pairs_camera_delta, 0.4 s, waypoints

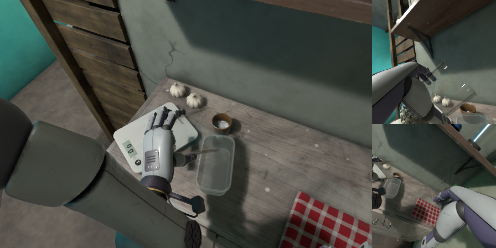R 130 193 260, 8 57 82, 65 -65 39, 106, tips 16 -12 136, 28 115 137, 6 116 138, -18 116 134. L -5 22 595, 41 -24 88, 31 94 12, 91, tips 18 8 136, 27 -100 138, 5 -99 138, -16 -100 134. Camera 646, -8 -57 -82

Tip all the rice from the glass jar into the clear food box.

R: position x=+0 y=+0 z=+0 | L: position x=-29 y=+21 z=+19 rotation rx=+1.3 ry=-6.0 rz=+3.9 grip=-15 thumb thumb_x=+0 thumb_y=-35 thumb_z=+2 index index_x=-2 index_y=+19 index_z=+0 middle middle_x=+0 middle_y=+11 middle_z=-1 ring ring_x=+1 ring_y=+6 ring_z=+0
